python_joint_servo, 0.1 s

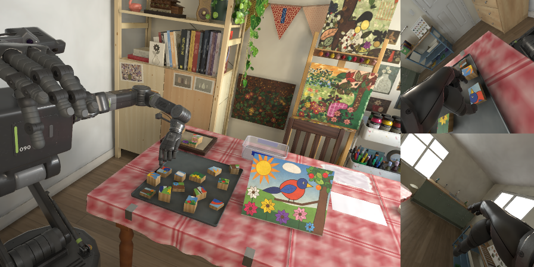R joints 139 26 -91 41 -90 49 -172, 750 -244 550, 63 8 -77, 76 15 63, 96, tips 15 -12 123, 21 106 124, 4 106 125, -13 107 122, -28 104 102. L joints 123 96 -111 107 121 -73 -66, 374 408 68, 0 1 -100, -31 95 0, 39, tips 15 -10 125, 15 -84 125, 6 -44 74, -10 -40 66, -21 -39 60. Torso joints 158. Base. Camera 1067 -408 702, -50 77 -41, 80 58 12
right.servo_j([2.423, 0.453, -1.589, 0.711, -1.571, 0.862, -3.009])
right.gripper.move(0.096)
right.move_thumb(0.015, -0.012, 0.123)
right.move_index(0.021, 0.106, 0.124)
right.move_middle(0.004, 0.106, 0.125)
right.move_ring(-0.013, 0.107, 0.122)
right.move_little(-0.028, 0.104, 0.102)
left.servo_j([2.145, 1.680, -1.941, 1.873, 2.106, -1.280, -1.143])
left.gripper.move(0.039)
left.move_thumb(0.015, -0.010, 0.125)
left.move_index(0.015, -0.084, 0.125)
left.move_middle(0.006, -0.044, 0.074)
left.move_ring(-0.010, -0.040, 0.066)
left.move_little(-0.021, -0.039, 0.060)
torso.move(0.158)
base.move(0.000, 0.000, 0.000)

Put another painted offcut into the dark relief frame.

left.servo_j([2.135, 1.670, -1.950, 1.872, 2.112, -1.263, -1.162])
left.move_ring(-0.010, -0.040, 0.065)
